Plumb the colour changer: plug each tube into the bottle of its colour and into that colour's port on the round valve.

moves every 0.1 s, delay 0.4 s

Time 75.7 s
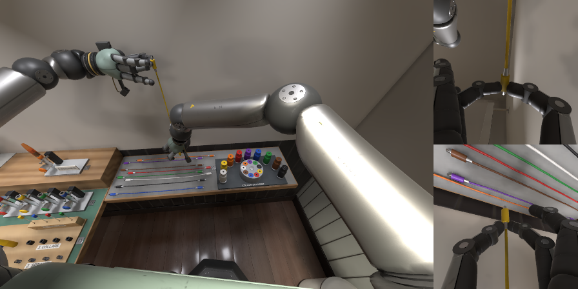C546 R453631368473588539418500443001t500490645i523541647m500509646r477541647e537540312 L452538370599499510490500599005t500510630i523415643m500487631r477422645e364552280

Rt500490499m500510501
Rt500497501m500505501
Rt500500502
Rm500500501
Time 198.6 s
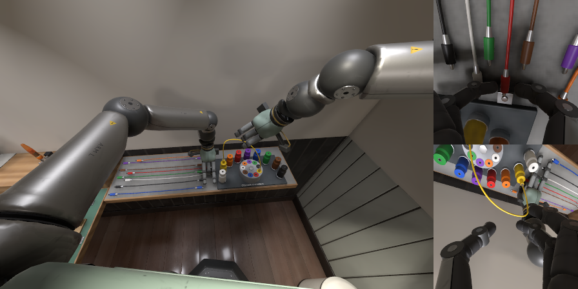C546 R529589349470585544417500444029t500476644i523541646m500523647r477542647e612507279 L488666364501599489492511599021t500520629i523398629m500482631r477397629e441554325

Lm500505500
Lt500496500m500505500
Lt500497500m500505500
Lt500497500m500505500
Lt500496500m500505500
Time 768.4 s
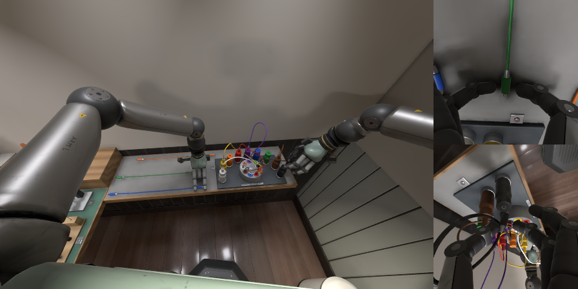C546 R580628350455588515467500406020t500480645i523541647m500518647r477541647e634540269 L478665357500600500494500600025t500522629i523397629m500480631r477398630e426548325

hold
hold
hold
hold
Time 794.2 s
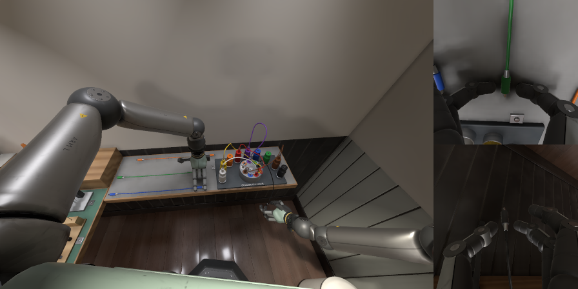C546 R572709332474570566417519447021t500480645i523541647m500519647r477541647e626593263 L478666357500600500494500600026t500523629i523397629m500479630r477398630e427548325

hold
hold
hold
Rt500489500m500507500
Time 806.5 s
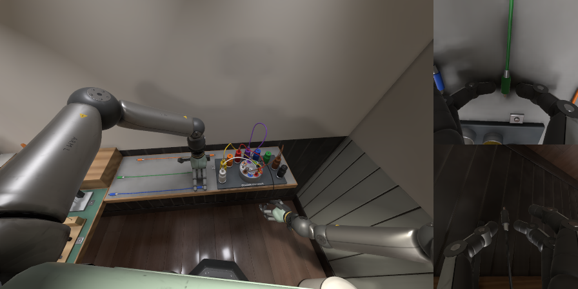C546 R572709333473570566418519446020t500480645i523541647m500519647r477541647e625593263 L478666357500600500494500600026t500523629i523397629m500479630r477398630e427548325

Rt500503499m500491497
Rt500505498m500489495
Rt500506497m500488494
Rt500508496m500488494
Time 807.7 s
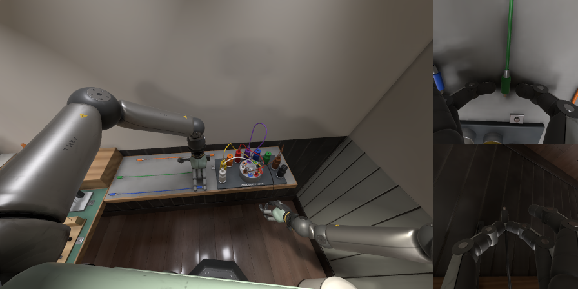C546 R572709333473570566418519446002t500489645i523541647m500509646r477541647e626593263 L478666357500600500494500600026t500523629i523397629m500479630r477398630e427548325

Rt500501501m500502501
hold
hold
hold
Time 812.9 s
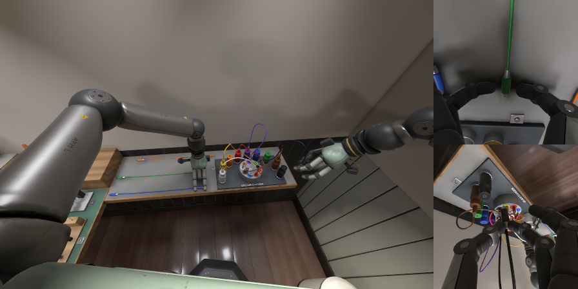C546 R581614338450584522454495412001t500491645i523541647m500510647r477541647e641549251 L478666358500600500494500600026t500523629i523397629m500479630r477398630e426549325

R499518500
R499510498
hold
hold
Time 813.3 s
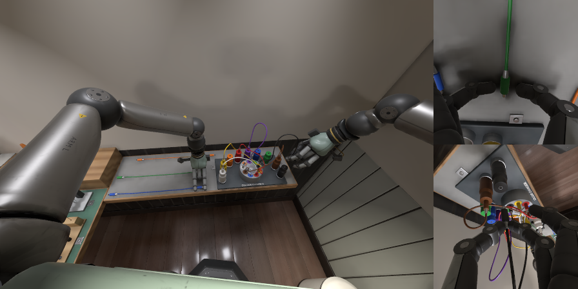C546 R579619350449584518457493410001t500491645i523541647m500510647r477541647e637549264 L478666357500600500494500600026t500523629i523397629m500479630r477398630e426548324

hold
R499499499
hold
R498501499499500499500
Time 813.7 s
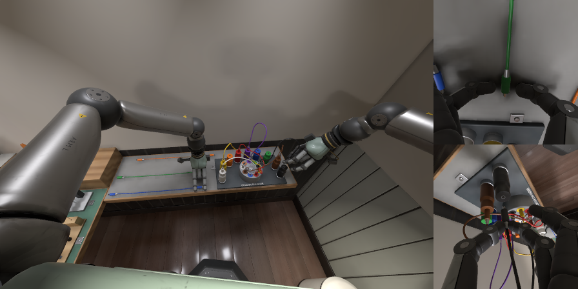C546 R579624350449584518457493410001t500491645i523541647m500510647r477541647e636550265 L478666357500600500494500600026t500523629i523397629m500479630r477398630e426548324

R498505499497500496500
R498508499497500495500
R498508499
R499507499
R499505499
R499503498
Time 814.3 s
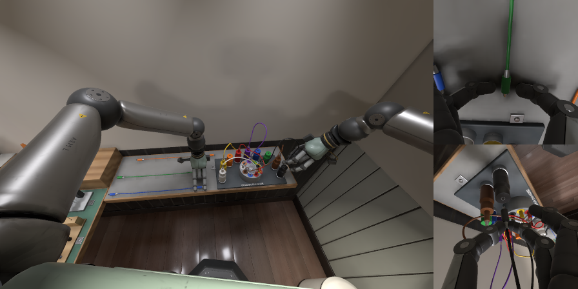C546 R579626350451586517456493410001t500491645i523541647m500510647r477541647e635550267 L478666357500600500494500600026t500523629i523397629m500479630r477398630e426548324

R499502499
R499502499
R499502499
R499503499
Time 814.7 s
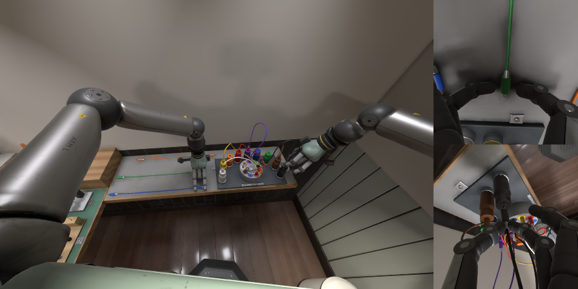C546 R579629350453587515456492410001t500491645i523541647m500510647r477541647e635551268 L478666357500600500494500600026t500523629i523397629m500479630r477398630e426548324

Rt500498500m500493497
Rm500492496
Rt500497500m500490496
Rt500500499m500488495
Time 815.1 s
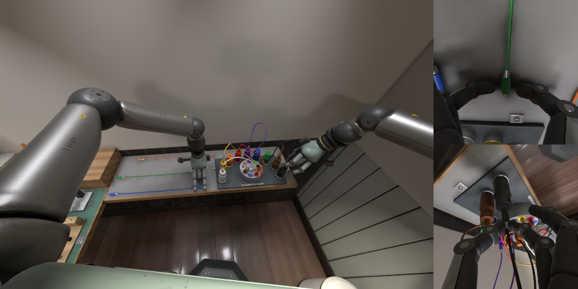C546 R579630350453587515456493410001t500491645i523541647m500510647r477541647e635551268 L478666357500600500494500600026t500523629i523397629m500479630r477398630e426548325

Rt500504499m500488495
Rt500508498m500489495
hold
R498501498
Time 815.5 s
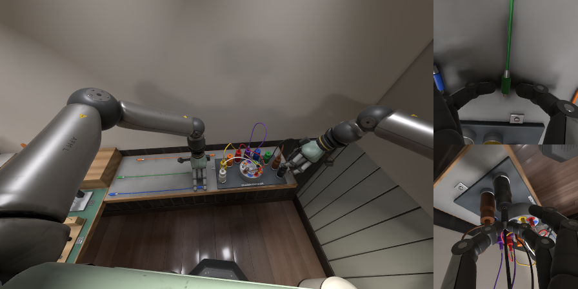C546 R579630351453587516456493410003t500487646i523541647m500508646r477541647e635552269 L478666357500600500494500600026t500523629i523397629m500479630r477398630e426548325

R498501497502500499500t500505499m500500499
R497500495504500498500t500508498
R497499495504500497500t500511496m500499499
R497499496503500498500t500512496m500495499
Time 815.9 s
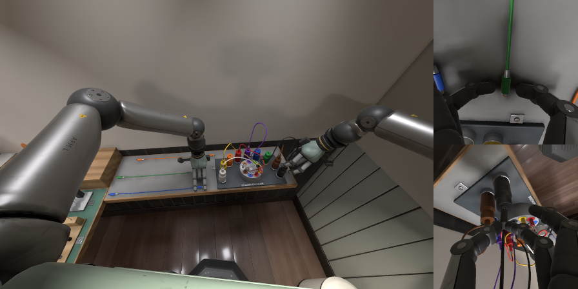C546 R579630351453587516456493410002t500486646i523541647m500506646r477541647e635552269 L478666357500600500494500600026t500523629i523397629m500479630r477398630e426548325

R497500497502500499500t500511496m500491498
Rm500491497
hold
hold
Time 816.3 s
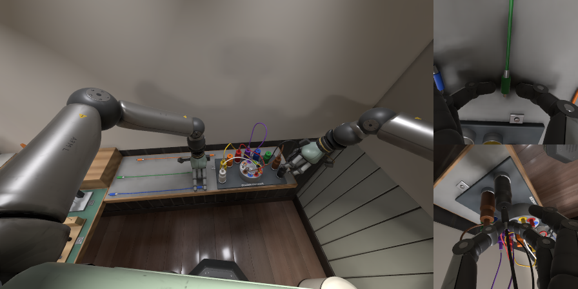C546 R578630350456587520456498410003t500490645i523541647m500511646r477541647e636552266 L478666357500600500494500600026t500523629i523397629m500479630r477398630e426548324

hold
hold
hold
R499499499
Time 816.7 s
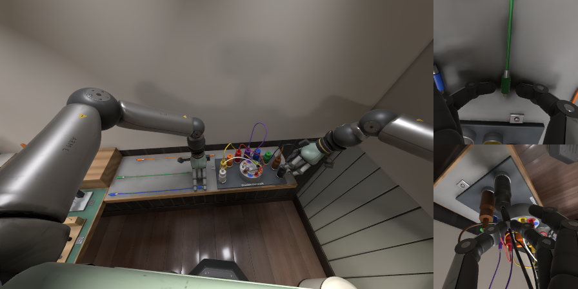C546 R578630349456587521456500410002t500494644i523541647m500513648r477541647e636552265 L478666357500600500494500600026t500523629i523397629m500479630r477398630e426548324

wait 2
Rt500501499i500526500m500492497r500526500
Rt500507497i500557486m500483493r500557486
Rt500513494i500546489m500475488r500546490
Rt500516492i500520493m500473486r500521494
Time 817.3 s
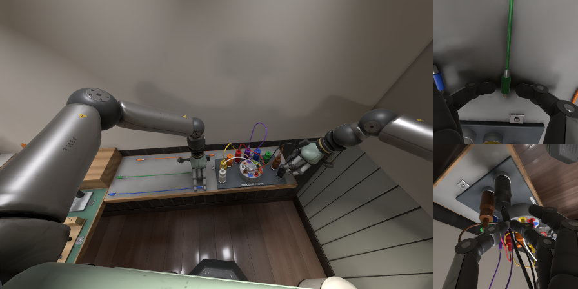C546 R578630349456587521456500410002t500494644i523541647m500513648r477541647e636552265 L478666357500600500494500600026t500523629i523397629m500479630r477398630e426548324

Ri500497502m500473485r500498502
Rm500472485r500493504
Ri500494503r500494504
Ri500494503r500494503
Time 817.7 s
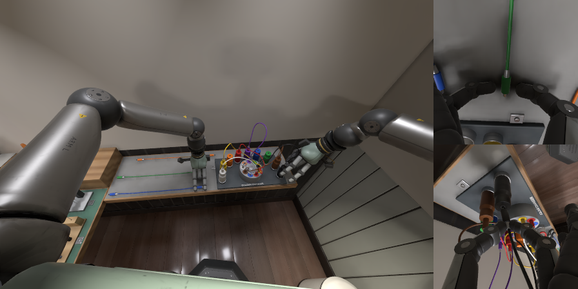C546 R578630349456587521456500410001t500493644i523589639m500512647r477589639e636552265 L478666357500600500494500600026t500523629i523397629m500479630r477398630e426548324

hold
Ri500496502r500498501
Rr500498501
hold
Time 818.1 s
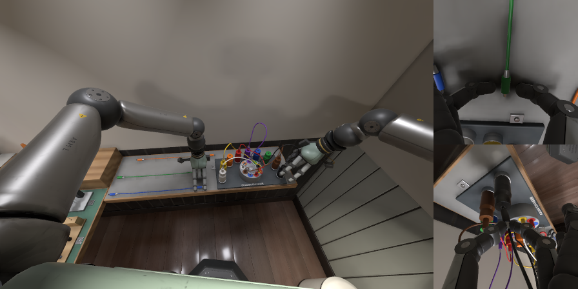C546 R578630349456587521456500410000t500493644i523583642m500511647r477584643e636552265 L478666357500600500494500600026t500523629i523397629m500479630r477398630e426548324

hold
Ri500497501r500499500
Ri500489504r500492503
Ri500487505r500487505
Ri500486504r500487505
Ri500489503r500490503
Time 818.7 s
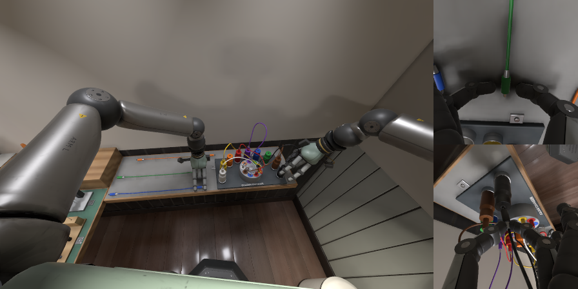C546 R578630349456587521456500410000t500493644i523578645m500511647r477579645e636552265 L478666357500600500494500600026t500523629i523397629m500479630r477398630e426548324

Ri500492501r500494501
Ri500494501r500496500
Ri500495500r500496500
hold
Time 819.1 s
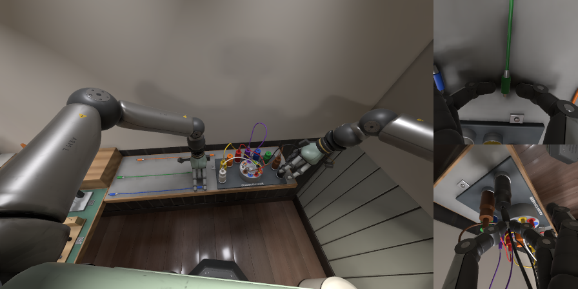C546 R578630349456587521456500410000t500493644i523564649m500511647r477567650e636552265 L478666357500600500494500600026t500523629i523397629m500479630r477398630e426548324

hold
R500499500497500501500
R501499502493500503500
R501499503492500504500
R500499503493500503500
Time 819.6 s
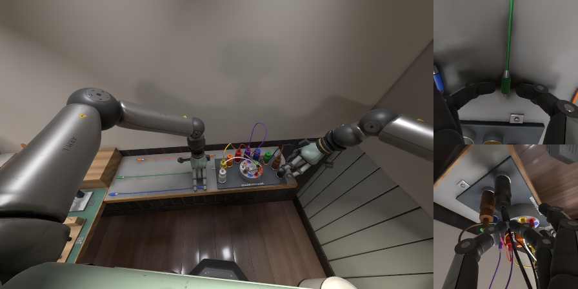C546 R578630349456587521456500410000t500493644i523555650m500511647r477560650e636552265 L478666357500600500494500600026t500523629i523397629m500479630r477398630e426548324

R499499501496500502500
hold
hold
hold
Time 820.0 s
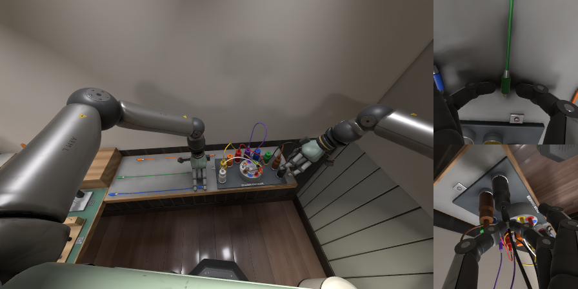C546 R579630350453587513456490411000t500493644i523555650m500511647r477559650e634551269 L478666357500600500494500600026t500523629i523397629m500479630r477398630e426548324

hold
hold
R499504500 Lt500499500r500499499
R499509500 Lt500496500m500504500
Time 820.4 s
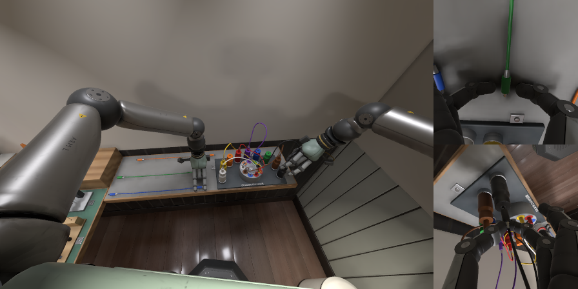C546 R578630351451587511456487411000t500493644i523555650m500511647r477559650e633551271 L478666357500600500494500600026t500523629i523397629m500479630r477398630e426548324

R500513499 L499500499t500495500
R501517498 Lm500505500
R501519498i500495500r500495500 Lt500497500m500505500
R501521497498500499500m500476489 Lt500497500m500504500
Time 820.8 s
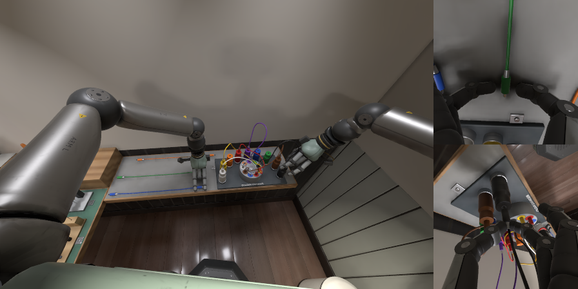C546 R579631351451587511456487411000t500493644i523555650m500512647r477559650e633552271 L478666357500600500494500600025t500522629i523397629m500479630r477399630e426548324

Ri500495500m500476489r500495500 Lt500497500m500505500
Rt500512495i500496499m500476490r500495500 Lt500497500m500505500
R500511497i500496499r500495500 Lt500496500
R499506497t500511495i500496499r500495500e499498503 Lt500496500m500500501
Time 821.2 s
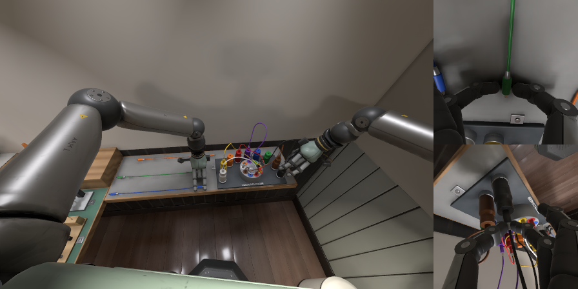C546 R579633352451586512457488411000t500495643i523553650m500513647r477557650e633553273 L478666358500600500494500600015t500518629i523397629m500485630r477399631e427549325

R499502498 Lt500499499i500501500m500504498r500499499
R498500498 Lt500495496i500503503m500512493r500502501
R498500498 Lt500491493i500506505m500519487r500505504
Lt500489492i500506505m500519487r500507506
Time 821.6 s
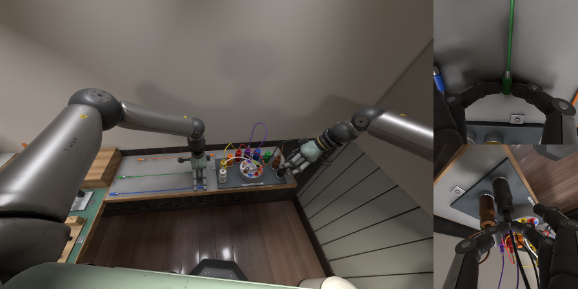C546 R579633352451586511457487411000t500496643i523547649m500514647r477551650e633553273 L478666358500600500494500600009t500515629i523397629m500489631r477399631e427549325

Lt500488493i500508506m500519488r500508506
Li500508506r500507506
Li500507505r500507505
Rt500505498i500500498m500485494r500503498 Lt500488493m500519488
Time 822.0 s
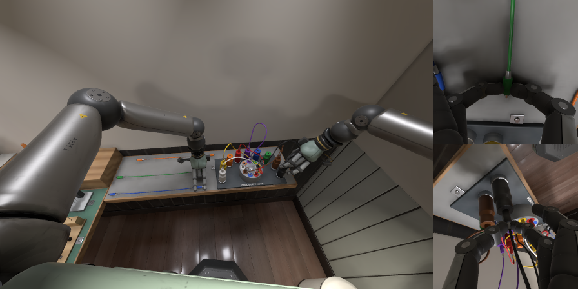C546 R579633351451587510457486411001t500495643i523546649m500513647r477549650e632552272 L478666357500600499494501600005t500514628i523400632m500491629r477402633e426548325

Rt500490500i500498498m500505499r500499499
Rt500493498i500498499r500498499
Rt500493498i500496499m500505499r500496499
Rt500492498i500497499m500508500r500496499 Li500504503r500504503
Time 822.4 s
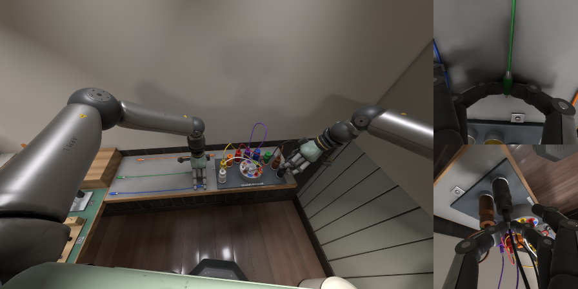C546 R579633352451587511457486411001t500494644i523546649m500513647r477549650e632552273 L478665357500600498494502600005t500514628i523406636m500491629r477406636e426548325

Rt500487502m500507501r500496499
Rm500505501r500496499
Rt500493503r500496499
hold
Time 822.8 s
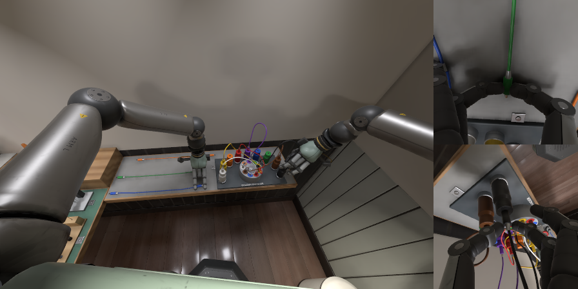C546 R578633351451587510457486411012t500487642i523542647m500517646r477546649e632552273 L478665357500600497494503600005t500514628i523407637m500491630r477407637e427548325

hold
R500493499t500499500 L499498501t500485491m500522484
R501486499 L499493501t500483489m500525481
R502479499 L499487500m500526480
R502474498 L499480498t500483489
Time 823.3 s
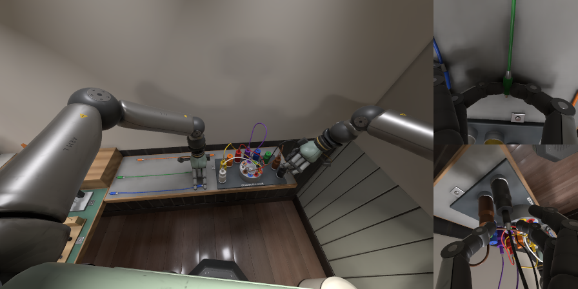C546 R578633351451587511457486411029t500476645i523541647m500523647r477541647e632552273 L478665357500600498494502600005t500514628i523406637m500491630r477407637e427548325

R502467498 L499469498501500496500
R502463498 L499460498501500491500e471477491
R502460498 L498448498502500485500e456474484
R501460498 L498441498502500480500e448479478
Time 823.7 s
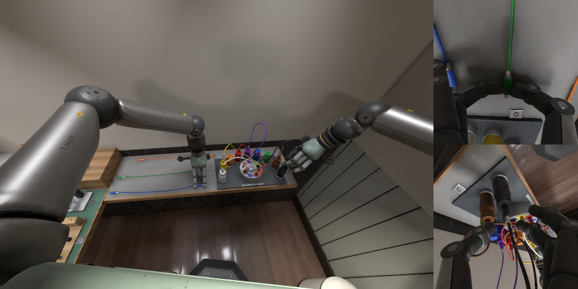C546 R579628351451587511456486411030t500475645i523541647m500523647r477541647e633550271 L478663357500600499494501600004t500513628i523411640m500491630r477411640e426546324

R501464498 L498437498501500478500
R499473498e497485502 L499437498501500478500
R495481498500502500500e498487500 L500437499501500478500
R488487497501504499500e500493498 L501438499501500479500
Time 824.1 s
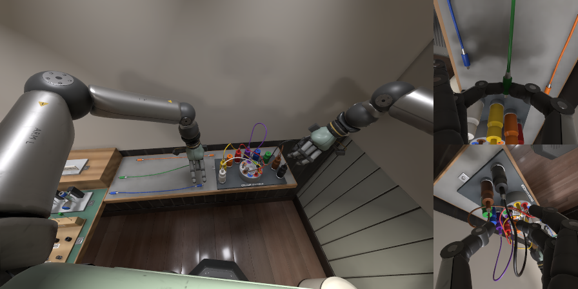C546 R581613351451587511457487411030t500475645i523541647m500523647r477541647e633545269 L478646357512599501493499600004t500512628i523411640m500491630r477411640e413537320

R478491495502507499500e502499496 L502438499501500480500
R468491493503509499500e502500496 L502439499501500480500
R459492492503511499500e501500499 L501443498502500479500
R453492492504513499500e497500505 L500448498502500479500
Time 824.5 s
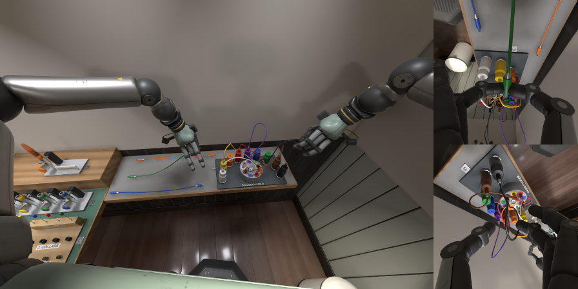C546 R581601350451587511455487411030t500475645i523541647m500523647r477541647e634539269 L479618357544590504493499600004t500512628i523411640m500491630r477411640e390531307

R448494491504514499500e493498512 L499455499501500481500
R443494491504514499500e487493521 L499459499501500481500
R442495492503514499500e480489530 L499464499501500482500
R441496492503513499500e473487537 L498470499501500482500
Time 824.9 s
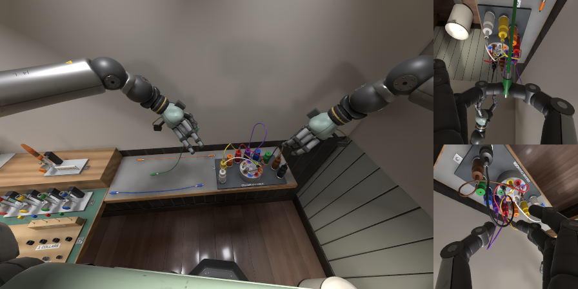C546 R568597348455587521444491418030t500475645i523541647m500523647r477541647e634539267 L480591358569572506492499600004t500512628i523411640m500491630r477411640e377532296

R443497493503510500500e467487539 L495478498501500483500
R445498494502507500500e460486540 L488486498502500483500
R446502495501505500500e456488539 L469491496502500484500
R445506497501504500500e451491538 L450495495501500485500
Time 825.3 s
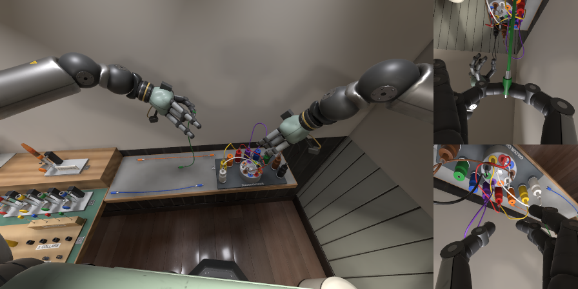C546 R548595346462586533430496429030t500475645i523541647m500523647r477541647e629536275 L480574358584553507491500600004t500512628i523411640m500491630r477411640e370537288

R442511499501503500500e445496537 L445496494501499486500
R440515501501502500500e440501535 L449494494501500487500
R442518502501502500500e440504530 L462488496501500488500
R447519503e443506523 L476481498501500490500
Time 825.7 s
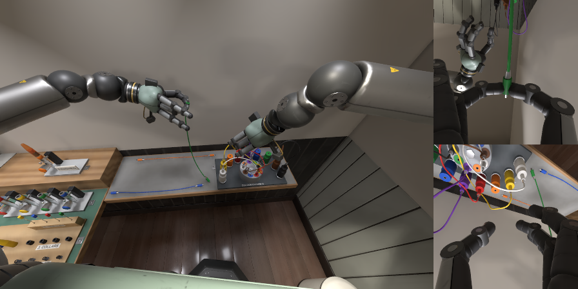C546 R523594344468585541421499439030t500475645i523541647m500523647r477541647e613529292 L476565357595531508491500600004t500512628i523411640m500491630r477411640e363545279

R452521502 L486475498501500493500
R458521501 L492471497500500495500
R460523500 L499469497500500497500
R461525500 L505469498
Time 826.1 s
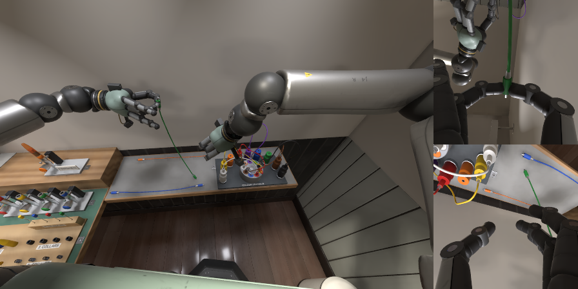C546 R494601344470585543418500443030t500475645i523541647m500523647r477541647e588528307 L452561356599508510490500600004t500512628i523411640m500491630r477411640e359550266

R464526500 L509469499
R470525500 L511470500
R478520499 L510475499
R486513499 L507483499
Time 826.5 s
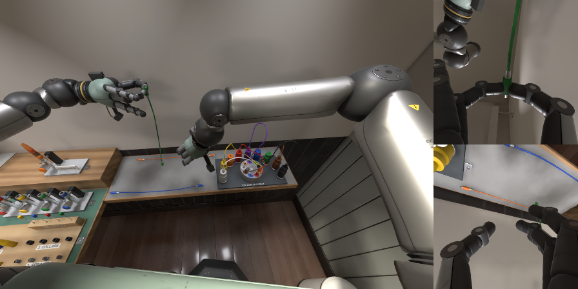C546 R474611345471585543417500444030t500475645i523541647m500523647r477541647e567534313 L447550355599500510490500599004t500512628i523411640m500491630r477411640e357551264

R494505499 L505491498
hold
hold
hold
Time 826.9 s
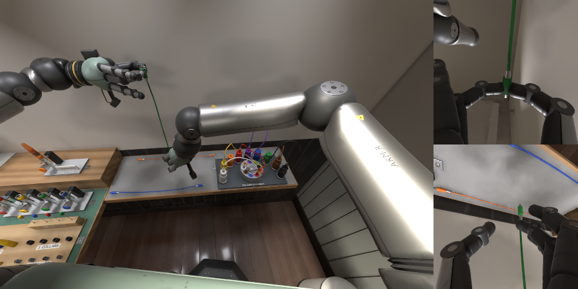C546 R460622346471585543418500443030t500475645i523541647m500523647r477541647e553541315 L451538355599500510490500599004t500512628i523411640m500491630r477411640e358549266

hold
hold
R502499498 L502499498
R503499498 L503499498
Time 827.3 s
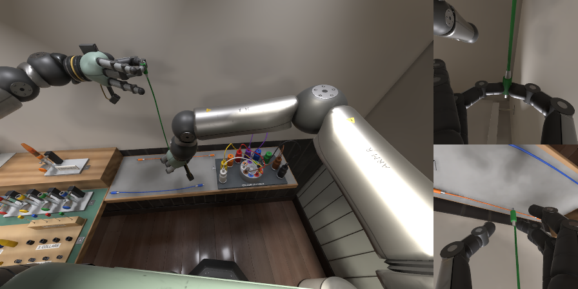C546 R458623346470585544418500443030t500475645i523541647m500523647r477541647e551542315 L452536355599500510490500599004t500512628i523411640m500491630r477411640e358548267

R502499498500501500500
hold
R501499499
hold
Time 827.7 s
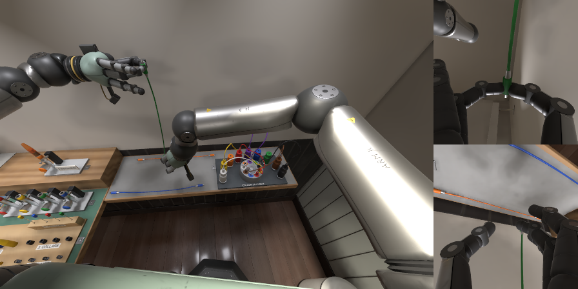C546 R458623346470585544418500443030t500475645i523541647m500523647r477541647e552542315 L452536355599500510490500599004t500512628i523411640m500491630r477411640e359548266

hold
hold
hold
hold
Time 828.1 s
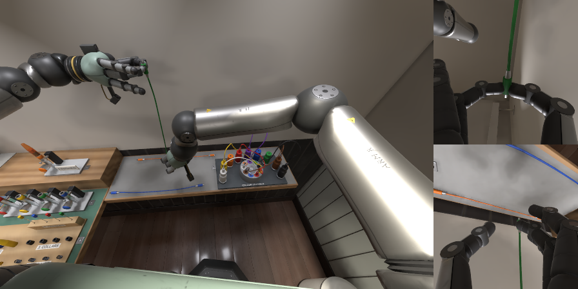C546 R459623346471585544417500444030t500475645i523541647m500523647r477541647e551542315 L452536355599500510490500599004t500512628i523411640m500491630r477411640e359548267

hold
hold
hold
hold
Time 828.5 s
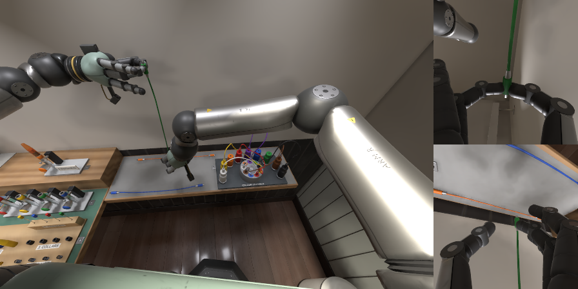C546 R459623346471585544417500444030t500475645i523541647m500523647r477541647e551542315 L452536355599500510490500599004t500512628i523411640m500491630r477411640e358548267

hold
hold
hold
hold
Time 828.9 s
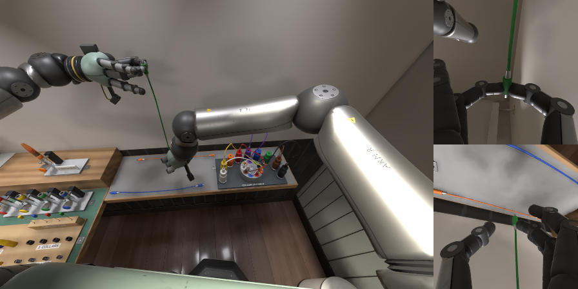C546 R459623346471585544417500444030t500475645i523541647m500523647r477541647e552542315 L452536355599500510490500599004t500512628i523411640m500491630r477411640e359548267

hold
hold
hold
hold
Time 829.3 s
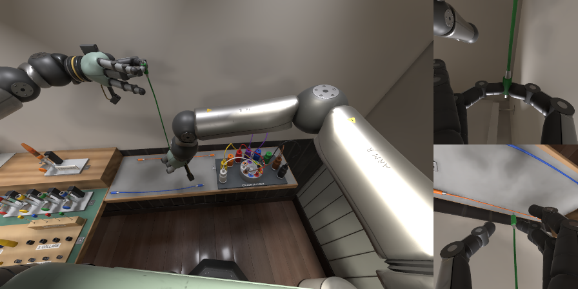C546 R459623346471585544417500444030t500475645i523541647m500523647r477541647e552542315 L452536355599500510490500599004t500512628i523411640m500491630r477411640e358548267

hold
hold
hold
hold
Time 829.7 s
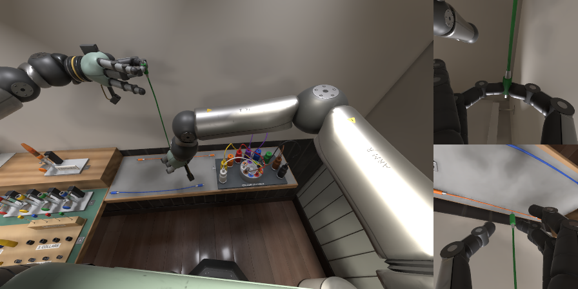C546 R459623346471585544417500444030t500475645i523541647m500523647r477541647e551542315 L452536355599500510490500599004t500512628i523411640m500491630r477411640e358548267

hold
hold
hold
hold
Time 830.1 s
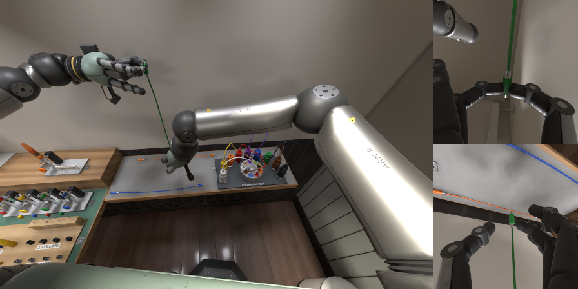C546 R459623346471585544417500444030t500475645i523541647m500523647r477541647e551542315 L452536355599500510490500599004t500512628i523411640m500491630r477411640e358548267

hold
hold
hold
hold
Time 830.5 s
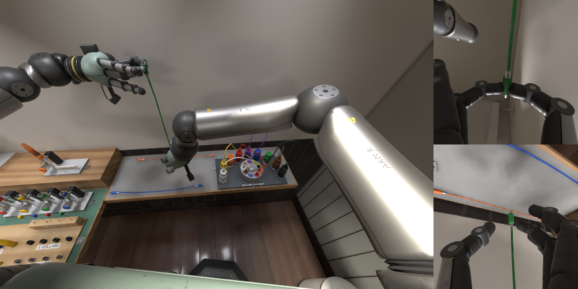C546 R459623346471585544417500444030t500475645i523541647m500523647r477541647e551542315 L452536355599500510490500599004t500512628i523411640m500491630r477411640e358548267

hold
R495503504
R490507510499499500500
R487510513
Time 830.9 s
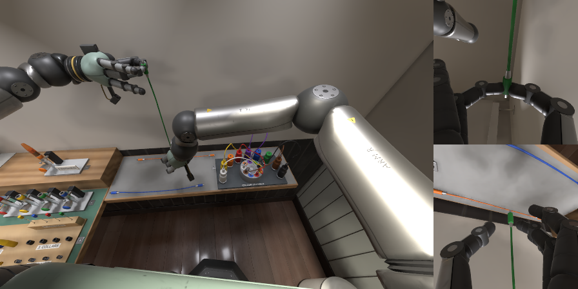C546 R459623346471585544417500444030t500475645i523541647m500523647r477541647e551542315 L452536355599500510490500599004t500512628i523411640m500491630r477411640e358548267

R486510514499500500500
R488508512
R491506509499500500500
R495504506
